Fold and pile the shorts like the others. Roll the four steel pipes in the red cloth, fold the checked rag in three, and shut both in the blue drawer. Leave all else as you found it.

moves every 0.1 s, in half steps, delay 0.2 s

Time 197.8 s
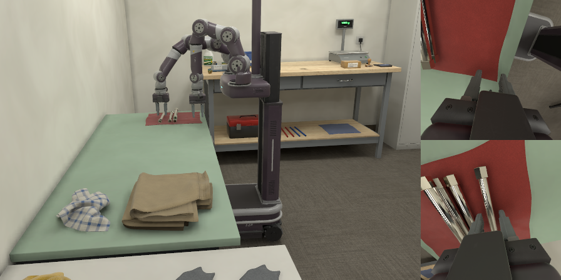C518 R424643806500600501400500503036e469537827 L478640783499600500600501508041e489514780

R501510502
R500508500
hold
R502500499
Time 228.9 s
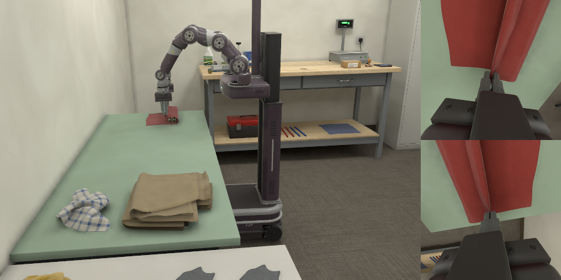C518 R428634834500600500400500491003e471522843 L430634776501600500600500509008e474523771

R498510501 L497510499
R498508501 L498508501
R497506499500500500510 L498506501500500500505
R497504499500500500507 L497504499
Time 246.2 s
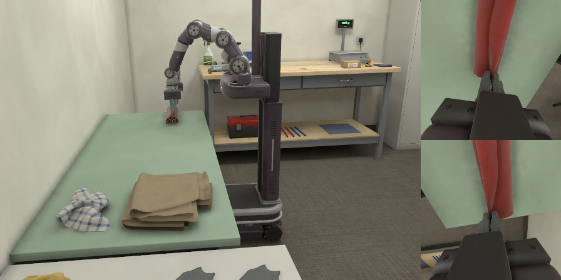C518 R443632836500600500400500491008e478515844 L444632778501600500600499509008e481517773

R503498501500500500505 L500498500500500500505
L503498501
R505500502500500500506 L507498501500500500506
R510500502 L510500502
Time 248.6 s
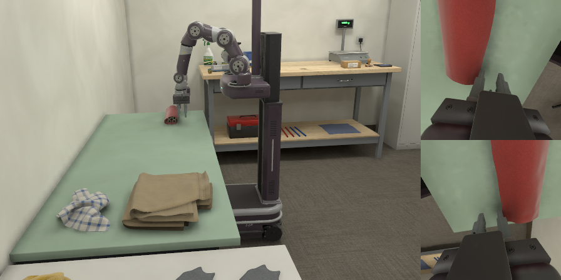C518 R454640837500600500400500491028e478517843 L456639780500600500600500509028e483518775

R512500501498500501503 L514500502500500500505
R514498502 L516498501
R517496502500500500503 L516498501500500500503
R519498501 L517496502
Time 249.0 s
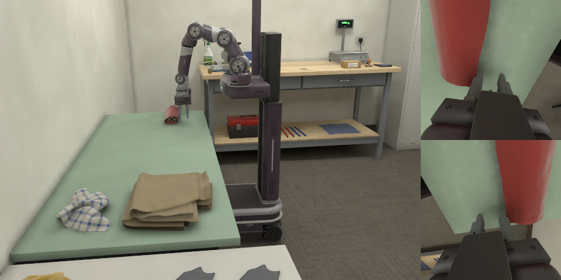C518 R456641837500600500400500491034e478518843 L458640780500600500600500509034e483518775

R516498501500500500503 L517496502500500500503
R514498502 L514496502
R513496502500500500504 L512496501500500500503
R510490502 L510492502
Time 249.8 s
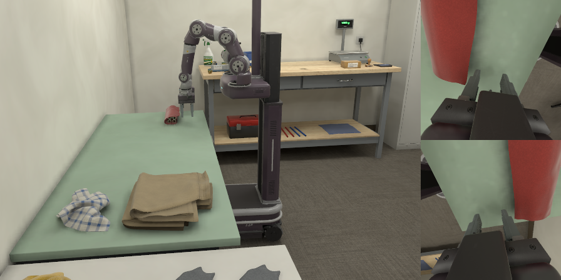C518 R461639838500600500400500491047e481515843 L463638780500600500600500509047e485516776

R507460501500500500504 L505460502500500500503
R504456500 L504458500
R504458500500500500503 L506460499499500498504
R504462500 L504464500
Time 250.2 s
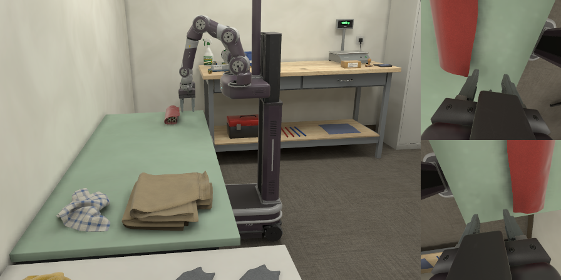C518 R462631838500600500400500491054e486509845 L464630780500600500600500509053e490510775

R504468500502500499503 L503468501500500500503
R503474501 L503474501
R503484501500500500500 L503482501
hold
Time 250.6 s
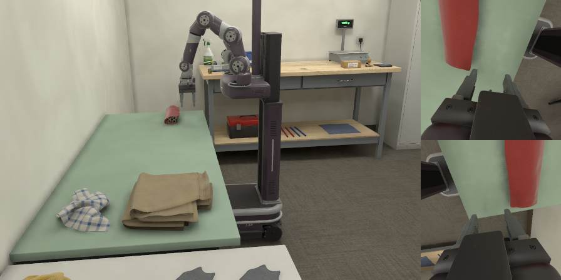C518 R463623838500600500400500491060e492504846 L465622780500600500600500509060e496504774

hold
R503498501
hold
hold
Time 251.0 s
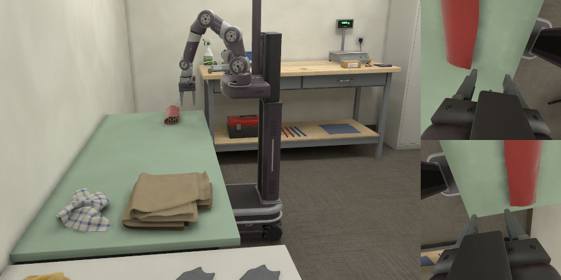C518 R463622838500600500400500491060e493502847 L465621781500600500600500509060e497503774

B500502500
B501506500
B503512500
B504516500
B505521500
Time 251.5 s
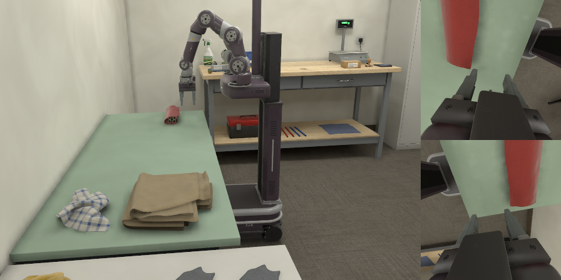C518 R463622837500600500400500491060e493502846 L465621780500600499600500509060e497503772

B506525500
B507530500
B507533500
B508538500
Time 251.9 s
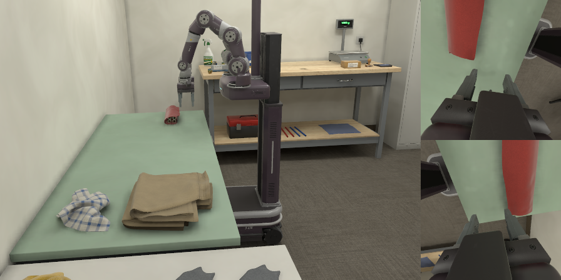C518 R461622828500600500400500491060e491502837 L463621771500600499600500509060e495503764

B509542500
B511546500
B511549500
B512553500
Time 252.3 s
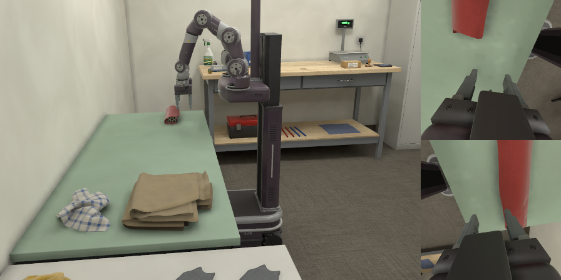C518 R459622812500600500400500491060e489502820 L460621755500600499600500509060e493503747

B513556500
B513558500
B514562500
B515565500
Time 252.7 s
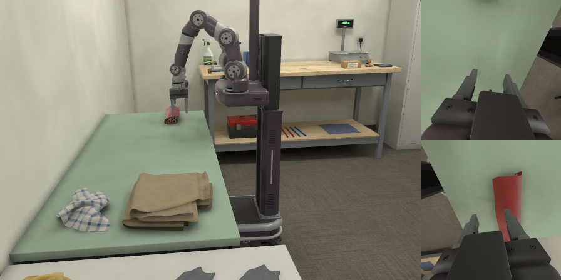C518 R455622789500600500400500491060e485502798 L456621732500600500600500509060e489503725

B515567500
B515568500
B515570500
B516572500
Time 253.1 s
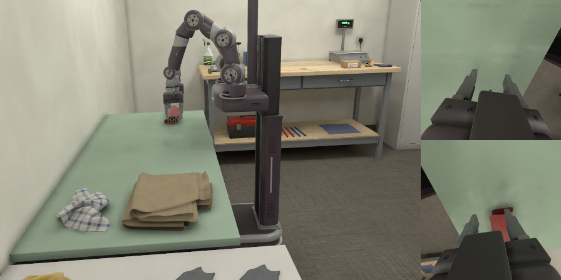C518 R450622761500600500400500491060e480502770 L451621704500600500600500509060e484503697

B516573500
B517573500
B517574500
B517573500
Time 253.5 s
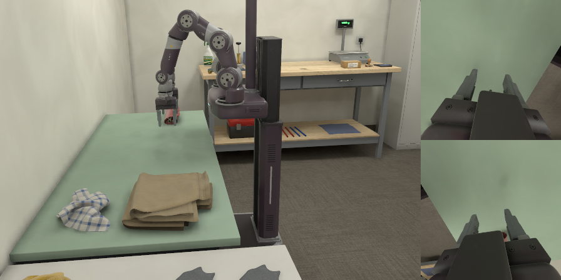C518 R445622730500600500400500491060e475502739 L446621673500600500600500509060e479503666

B516573500
B516573500
B516573500
B517572500
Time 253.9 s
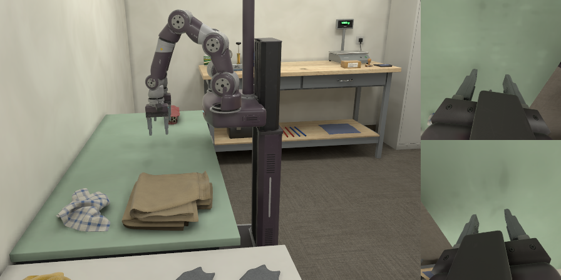C518 R439622698500600500400500491060e469502707 L441621640500600500600500509060e473503634

B516570500
B515569500
B515568500
B515565500
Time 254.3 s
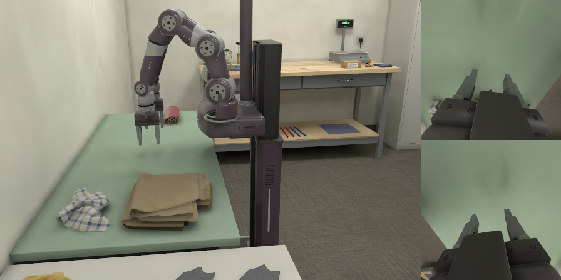C518 R433622667500600500400500491060e463502675 L435621609500600500600500509060e468503602

B514563500
B513559500
B513557500
B512553500
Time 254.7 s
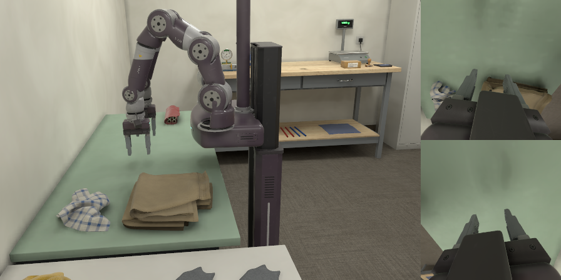C518 R429622638500600500400500491060e459502647 L430621580500600500600500509060e463503574

B511550500
B511547500
B510542500
L501498502 B509538500
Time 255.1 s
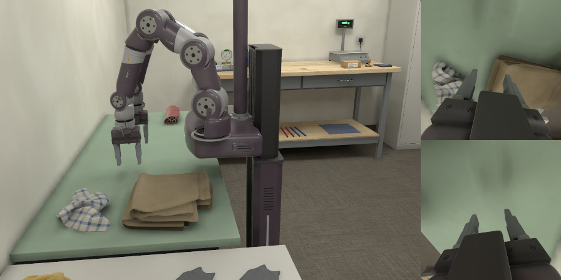C518 R424622614500600500400500491060e455502623 L426621557500600500600500509060e459503550

B508534500
B507530500
B505526500
B504522500
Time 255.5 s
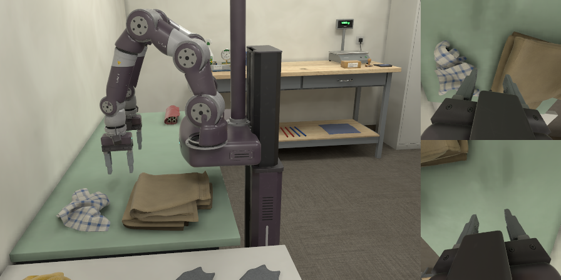C518 R421622597500600500400500491060e452502606 L423621539500600500600500509060e456503533

B504517500
B503512500
B502508500
hold
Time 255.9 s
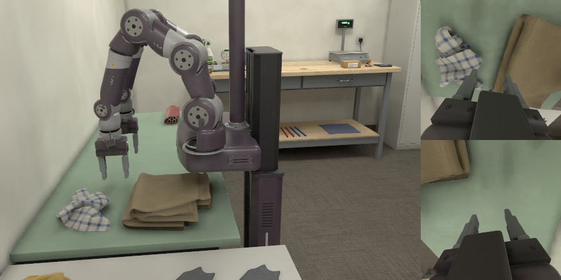C518 R420622587500600500400500491060e450502596 L422621530500600500600500509060e454503523

hold
hold
hold
hold
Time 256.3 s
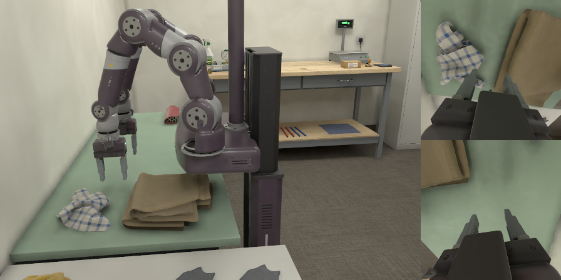C518 R419622585500600500400500491060e450502594 L421621528500600500600500509060e454503521

hold
R500498496 L501500497500500500497
R495500491500502500497 L502500495
R490500485498504501500 L501502488
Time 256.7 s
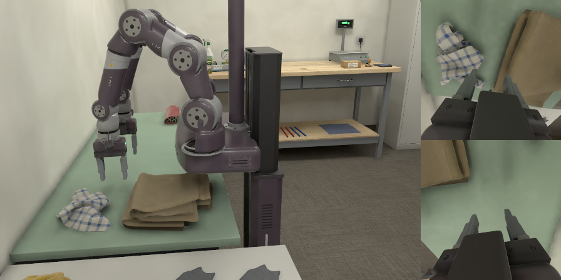C518 R419622585500600500400500491060e449502594 L421621528500600500600500509060e454503521

R483500477497504504497 L500504482
R479500468497504504500 L500508478
R474502464497506504500 L498508474500500500496
R469502458497508504500 L498510470
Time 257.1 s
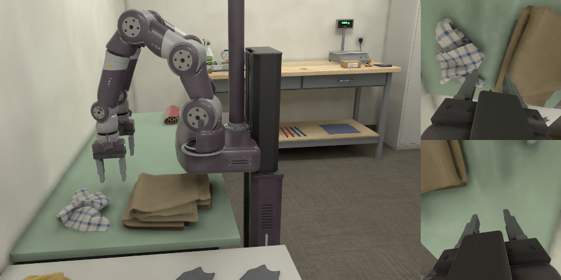C518 R417622582499600499400499493056e448503592 L421622525500600500600500509057e453503520

R467502454496508505497 L497510468
R464502449496508505500 L498512465
R461504446496510505500 L497512463500500500496
R460504444496510505500 L497512463
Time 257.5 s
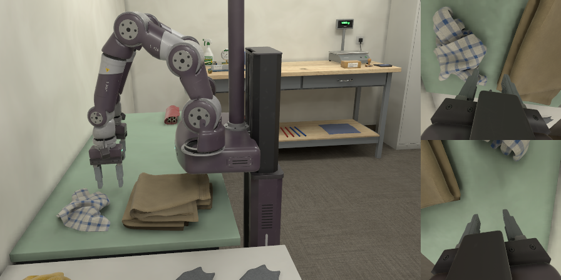C518 R410623574497600498400497498053e446506588 L420624519500600500600500509053e451505516

R458504441494510505496 L498512462
R455502440494510505500 L497512461
R455502440494512505500 L497512463499502503496
R455504440495512507500 L496512466
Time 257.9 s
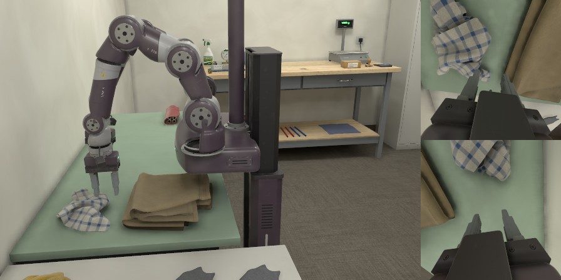C518 R401624562493600495400494506049e442511582 L419627511501600500600499509049e448507511

R458504441495510507497 L497510468
R457502444494510505500 L498510470
R461502446496510505500 L500508473500500500497
R462502450496508505500 L498506479
